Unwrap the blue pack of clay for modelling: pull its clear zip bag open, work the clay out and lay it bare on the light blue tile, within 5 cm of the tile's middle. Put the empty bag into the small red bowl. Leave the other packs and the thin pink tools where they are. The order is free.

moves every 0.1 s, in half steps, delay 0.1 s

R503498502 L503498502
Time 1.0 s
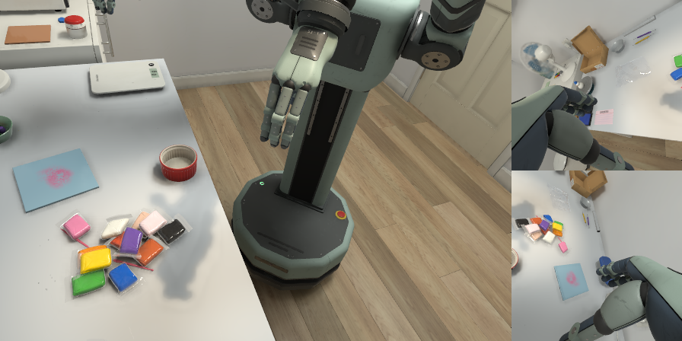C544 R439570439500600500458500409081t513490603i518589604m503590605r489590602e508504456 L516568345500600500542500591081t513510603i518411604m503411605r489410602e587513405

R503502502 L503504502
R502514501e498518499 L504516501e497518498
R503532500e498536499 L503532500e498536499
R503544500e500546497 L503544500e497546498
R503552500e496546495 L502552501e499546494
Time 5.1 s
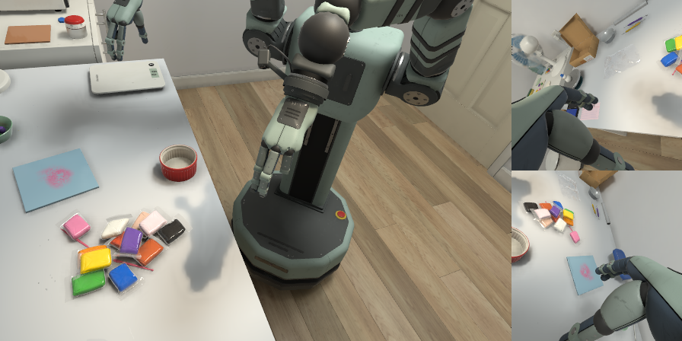C544 R440596437500600500457500410081t513491604i520585605m505588605r491534556e509528458 L516593345497600501542500591081t513509604i520415605m505412605r491466556e589538403

R522528398502508501500t500510501i500490500m500490500 L515528476515500533500t500490501i500510500m500510500
R522528395502510501500t500511501i500490500m500489500 L514528478516500536500t500489500i500510500m500511500
R520528401500510500500t500511500i500490500m500489500 L512526484516500536500t500489500i500510500m500511500
R517528404497510500500t500511500i500496500m500489500e523526455 L509524487516500536500t500489500i500505500m500511500
R518528400497510500500t500504500i500496500m500495500e521524461 L509526484516500536500t500494500i500504500m500505500
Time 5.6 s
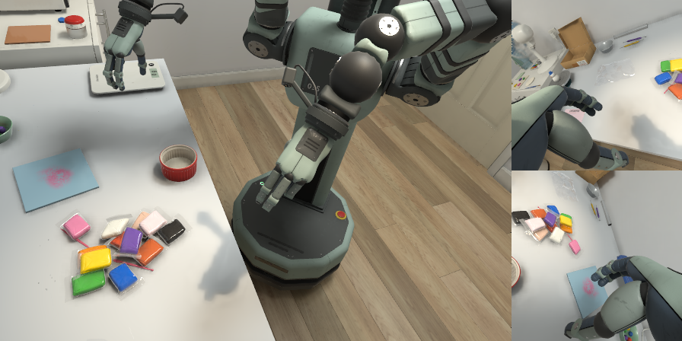C544 R444603412500600501450501413055t513505605i520571606m505574605r491534556e517536441 L518600340469594514542500591055t513495604i520429606m505426605r491466556e607544388

R520528401499508502500t500504500i500497500m500496500e516516474 L510528483517500534500t500495500i500503500m500505500
R520528401502508501500t500505500m500498500e505510486 L510528483517500534500t500493500i500504500r500500499
R518528400500510500500t500499500i500499500m500499500e494508491 L510528483516500536500t499500500i500501500m500501500r501500500
R518526400499510502500t500501500m500499500e485510487 L509528484514500535500t500499500i500501500m500501500
R518528400499508502500e477514484 L510528483516500536500
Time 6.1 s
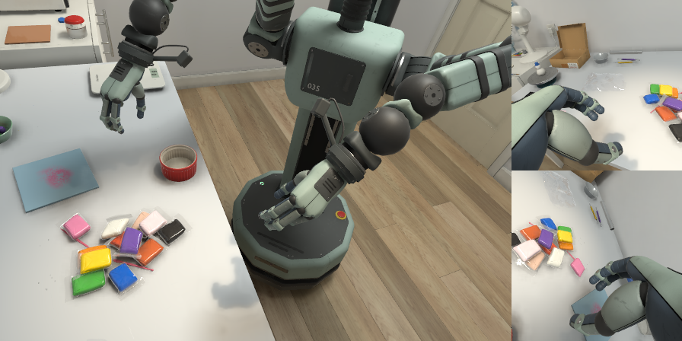C544 R448611384500600501443501418045t513510605i520568606m505568605r491534556e517539437 L519607336441576527541500591043t512488605i520433605m505432605r492466555e622557376

R518528400499508502500e473522476 L510528483516500536500
R518528402500510500500e472532467 L507530483514500535500r499500500
R516534403499510502500e473544456 L506530485514502535500
R511542407499512502500 L506528485517502534500
R511550407497512500500 L507530483517500534500
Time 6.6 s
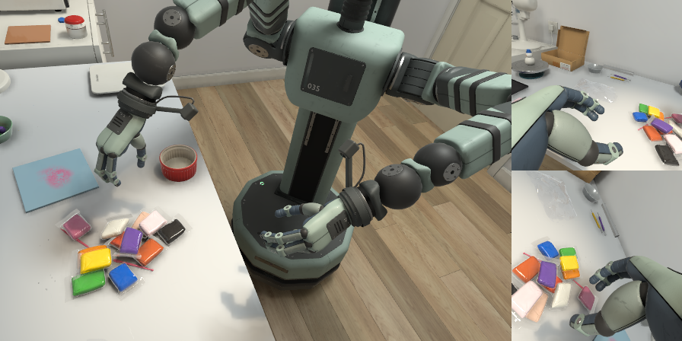C544 R453619357500600501436501424045t513511605i520568606m505568605r491534556e510548428 L520614331421549536542500591042t513488604i520433605m505433605r491466556e631575368

R511550407497512500500 L506530485516500536500
R509550408499512502500 L506530485516500536500
R510548411499512502500 L506528485516500536500
R507546431498508499500 L506528485516500536500
R502542460 L505530486515500533500
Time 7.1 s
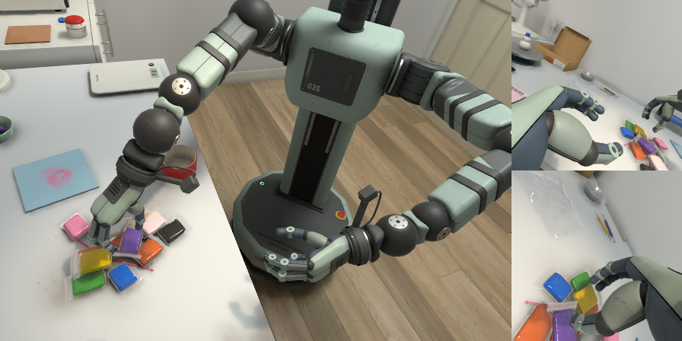C544 R455633332500600501427500431045t513511605i520568606m505568605r491534556e504572414 L522622326410514541542500591042t513488604i520433605m505433605r491466556e631595365

R500536476 L503518492511500523500
R501536478 L501506498
R501524488
hold
R500498503
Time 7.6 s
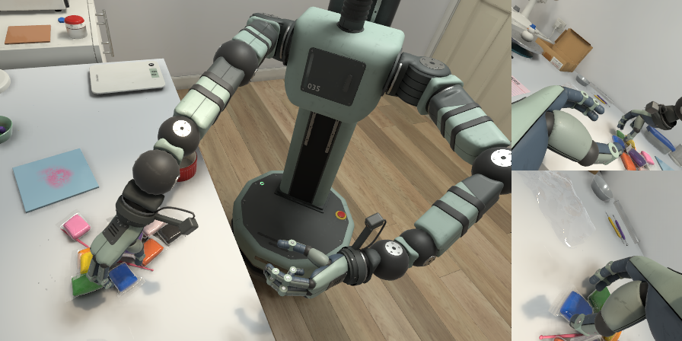C544 R455642325500600501427500432045t513511605i520568606m505568605r491534556e500585412 L522625324409500542542500591042t513488604i520433605m505433605r491466556e630601365

hold
hold
hold
hold
R503498507 L499498504
R503496510 L501496506
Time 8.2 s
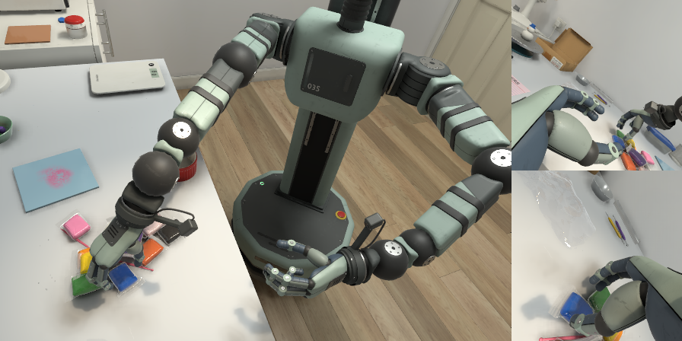C544 R455642325500600500427500432045t513511605i520568606m505568605r491534556e500585412 L522625324409500542542500591042t513488604i520433605m505433605r491466556e630601365

R503496510 L501496506
hold
hold
R499498504
R499500504t500501500i500498500m500498500
R496510505i500499500m500499500
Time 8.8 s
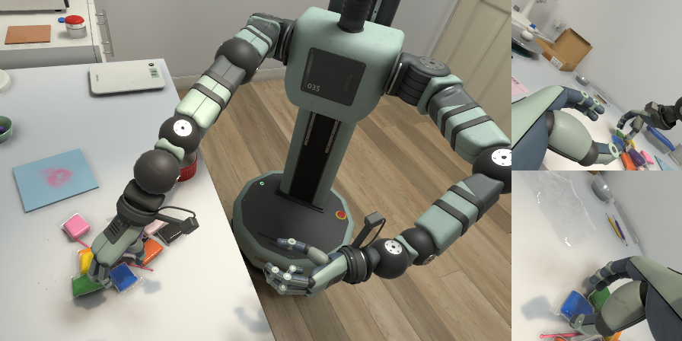C544 R456642326500600500427500432044t513511605i520567606m505568605r491534556e501583412 L522625324409500542542500591042t513488604i520433605m505433605r491466556e630601365

R495520506t500509499i500495499m500495499r500500499
R493526507t500501500i500499500m500499500r501500500
R493524507499498502500t500503500i500498500m500498500r501500500
R496514505t500499500r500500501
hold
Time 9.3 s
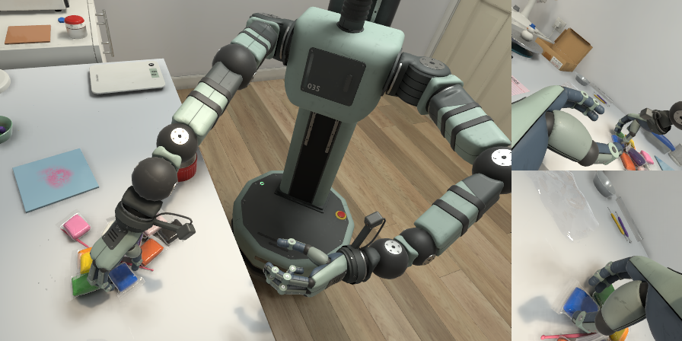C544 R454647326499600500428500431037t513515605i520565605m505565605r492534555e500586411 L522625324409500542542500591042t513488604i520433605m505433605r491466556e630601365

Rr499500500
hold
R501500506i500501500m500501500
R501506506
R502512504500500497500
R504514505
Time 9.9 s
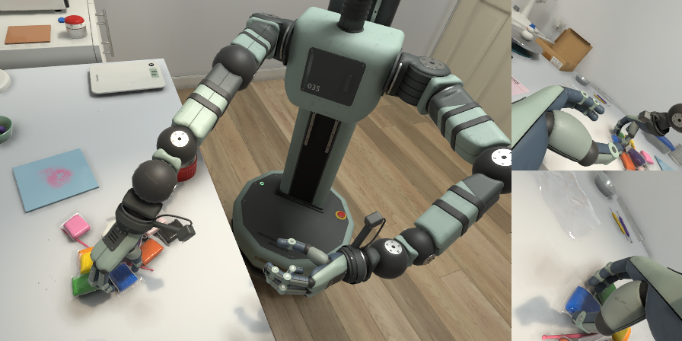C544 R454648326499600500428500431038t513515604i520565605m505565605r491534556e500588411 L522625324409500542542500591042t513488604i520433605m505433605r491466556e630601365

R503514507
hold
hold
hold
Rt500503500i500497500m500497500
Rt500505500i500495500m500495500
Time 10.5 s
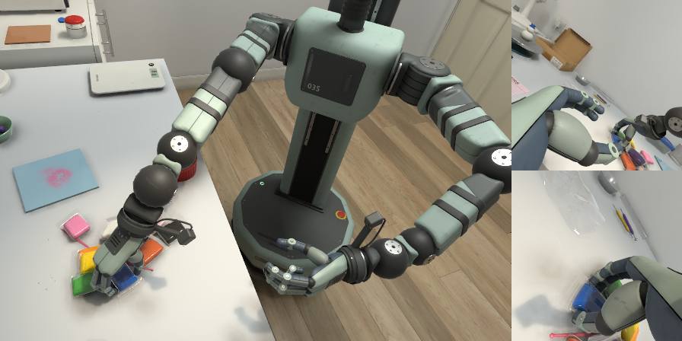C544 R454651326500600500428500431035t513516604i520564605m505564605r491534556e500588411 L522625324409500542542500591042t513488604i520433605m505433605r491466556e630601365

hold
Rt500504500i500495500m500495500
Ri500498500m500498500
Rt500509498i500496499m500496498r500500498
Rt501516496i500493498m500493497
Rr500500497
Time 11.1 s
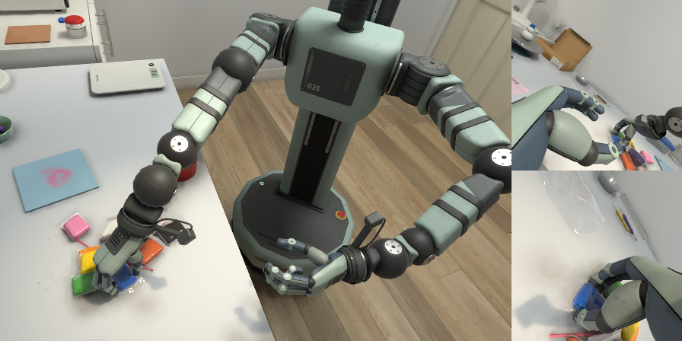C544 R454651326500600500428500431028t513519604i520559605m505560605r491534555e500588411 L522625324409500542542500591042t513488604i520433605m505433605r491466556e630601365

hold
Ri499494499m500494499r500500498
Rr500500498
Rt500510498r500500498
Rm500494499r500500498
Rt500511498i500495499r500501498
Rt501512497i499493499m500493498r500501498
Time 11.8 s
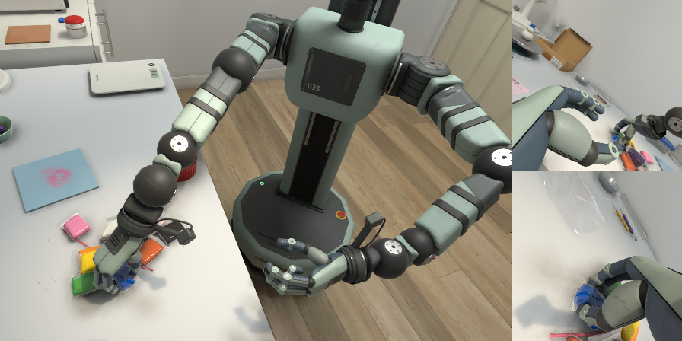C544 R454651326500600500428500431019t513525604i520556605m506557605r491535549e500588411 L522625324409500542542500591042t513488604i520433605m505433605r491466556e630601365

Rt501513497m499493498r500501498
Rt501513496i499493498m499492497r500501498
Rm499493498
Rt500510497r500501499
Rt500509498i500495499m500495499
hold
Rt500508498
R503500502t500506499i500496500m500496499
R507500497t500504499i500497500m500497499
R510498493t500503499r500499501
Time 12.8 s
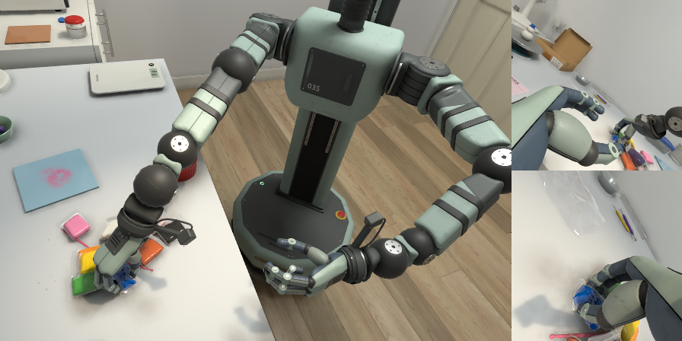C544 R455650325500600500428500431017t513525604i520554605m505555605r491536547e500589411 L522624324409500542542500591042t513488604i520433605m505433605r491466556e630601365

R511498491t500503499i500498499r500499502
R512492494t500503500m500498500r500499503
R513478502t500503500i500499500r500499503
R515464506t500503500r500499503
R515458506t500503499r500499503
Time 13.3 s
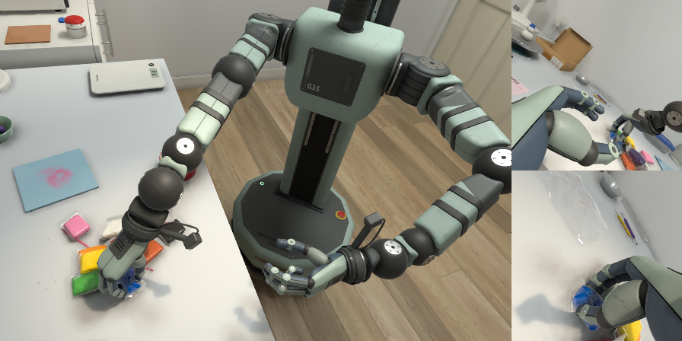C544 R459646323500600500428500431019t513523605i520554606m505555606r491534551e501589411 L522625324409500542542500591042t513488604i520433605m505433605r491466556e630601365

R513464507
Rr500500502
R503494507
hold
Rr500500501
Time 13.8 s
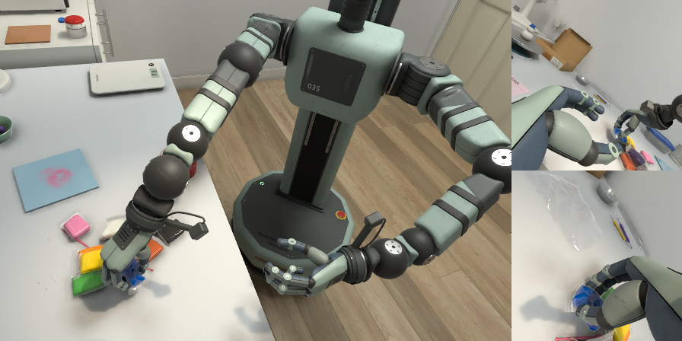C544 R460642324501600500428500431019t513523605i520554606m505555606r491534553e503584411 L522625324409500542542500591042t513488604i520433605m505433605r491466556e630601365

Rt500503500
R508488506496496492500
R519474511490492480500
R527466514486488475500
R529464514484488474500t500503499
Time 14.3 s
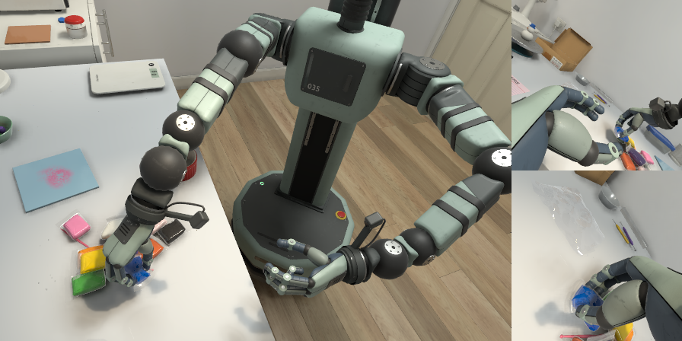C544 R463638325512599494431504427019t513523605i520554606m505555606r491534554e501575414 L522625324409500542542500591042t513488604i520433605m505433605r491466556e630601365

R531466512484488471500
R529466511484488471500
R527474514484488471500
R522484518482492470500
R519492518481496469500
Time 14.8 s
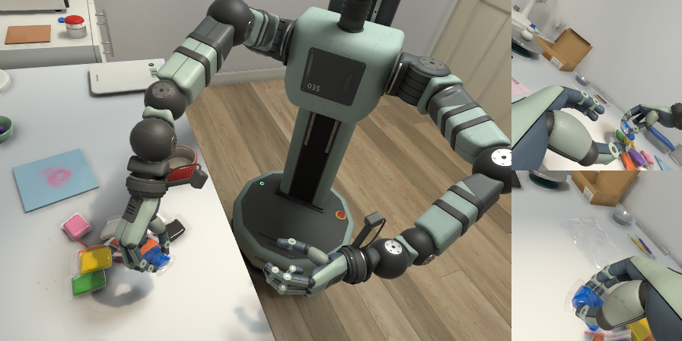C544 R471631327538591482441509420020t513523605i520554606m505555606r491534554e494565421 L522625324409500542542500591042t513488604i520433605m505433605r491466556e630601365

R520496517478496469500
R520496517478496469500e464504516
R520496517479496468500
R520496517481496469500
R520496517479496470500
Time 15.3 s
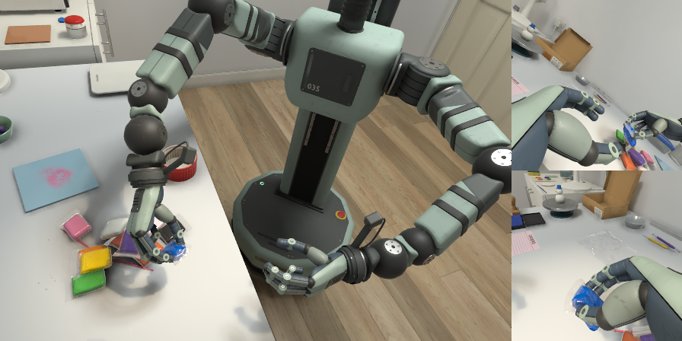C544 R478630330562571468446509416020t513523605i520554606m505555606r491534554e485564426 L522625324409500542542500591042t513488604i520433605m505433605r491466556e630601365

R520496517478496469500
R520496517479494468500
R520498517481494469500
R520498517481496469500
R521496515478496469500
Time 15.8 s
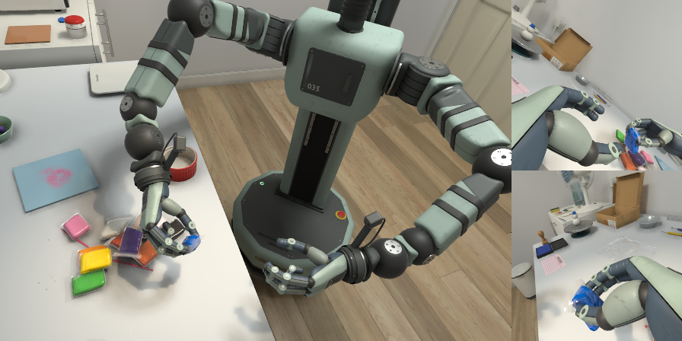C544 R484629334582541459453506412020t513523605i520554606m505555606r491534554e474571430 L522625324409500542542500591042t513488604i520433605m505433605r491466556e630601365

R521496515478496469500
R521498515479496468500
R522498514481496469500
R522498514479496470500
R522496514479496470500
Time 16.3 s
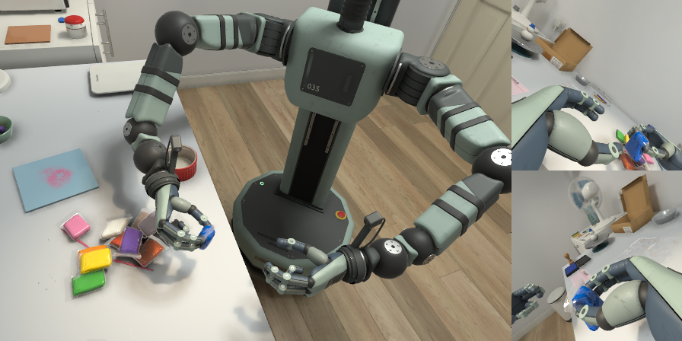C544 R490628337590512457457502410020t513523605i520554606m505555606r491534554e468584432 L522625324409500542542500591042t513488604i520433605m505433605r491466556e630601365

R516498512485496477500
hold
hold
hold
hold
hold
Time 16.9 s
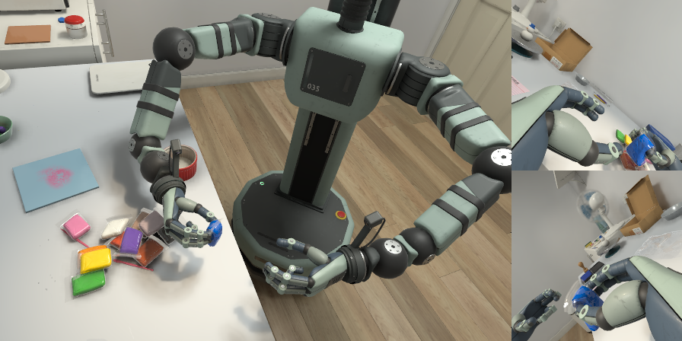C544 R492627338591500458458500409020t513523605i520554606m505555606r491534554e467590431 L522625324409500542542500591042t513488604i520433605m505433605r491466556e630601365

hold
R500500500
hold
R502498501
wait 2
L468508514t500498500i500503500m500503500
L436516528t500496500i500502500m500502500
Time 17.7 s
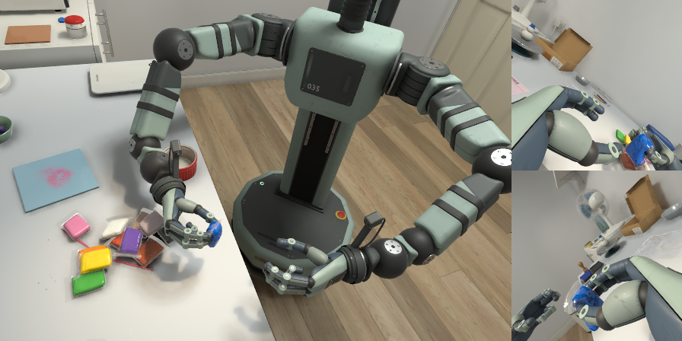C544 R492627338591500458458500409020t513523605i520554606m505555606r491534554e467590431 L520625325409500542542500591041t513488604i520434606m505433605r491466556e628602364

L421520534t501487498i500506499m500506499r500500498
L426518531t500499500i500501500m500502500r501500500
L445512525
L466504517r500500501
L475500514t500502500m500499500
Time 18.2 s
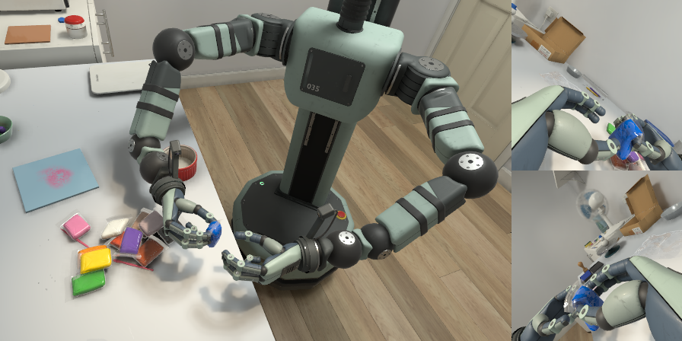C544 R491627338591500458458500409020t513523605i520554606m505555606r491534554e467590431 L503629332409500542542500591035t513484604i520437605m505437605r492466555e615605364

L478500514
L487500508
L495500504
hold
hold
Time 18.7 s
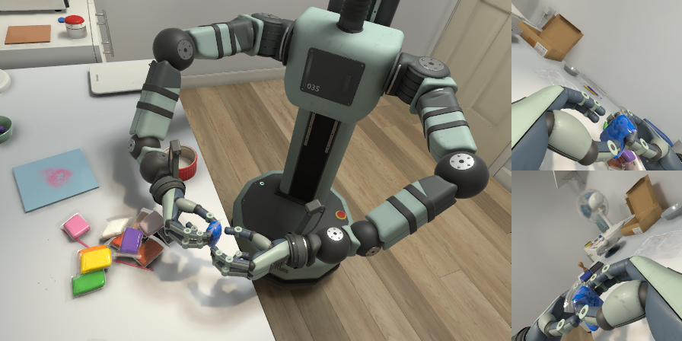C544 R491627338591500458458500409020t513523605i520554606m505555606r491534554e467590431 L500630334409500542542500591036t513485604i520436605m505436605r492466555e612606364

hold
hold
L503498502
L504498501
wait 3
L494496508
L489496515
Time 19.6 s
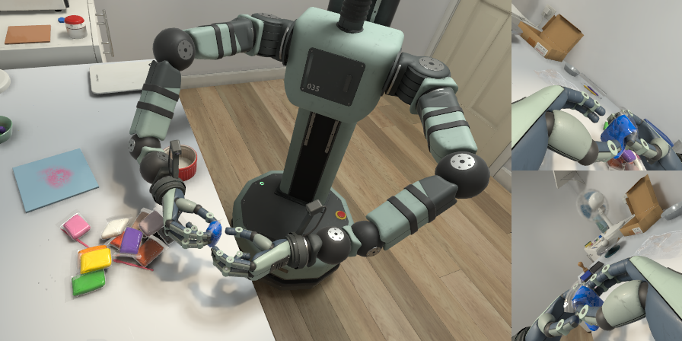C544 R491627338591500458458500409020t513523605i520554606m505555606r491534554e467590431 L500630333409500542542500591036t513485604i520436605m505436605r492466555e612605364

L491496513
hold
hold
hold
Lt500497500i500504500m500503500
Lt500495500i500505500m500505500
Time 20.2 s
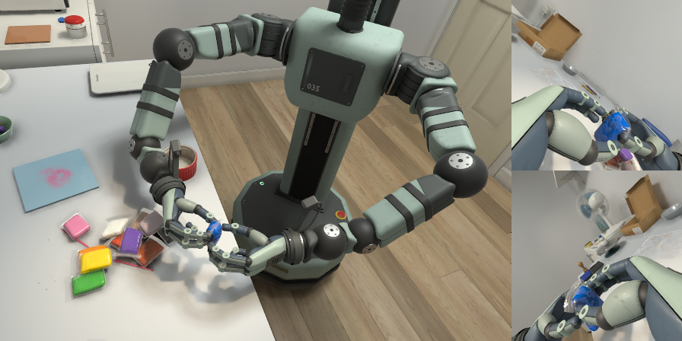C544 R491627338591500458458500409020t513523605i520554606m505555606r491534554e467590431 L498629335409500542542500591033t513484604i520438606m505438605r492466555e612605364

Li500505500
Lt500496500i500504500m500505500
Lt500498500i500502500m500501500
Lt500493499i500504499m500503499r500500499
Lt500498500i500501500m500501500r500499500
Lt500496499i500502499m500502499
Lt501491498i500505499m500505499r500500498
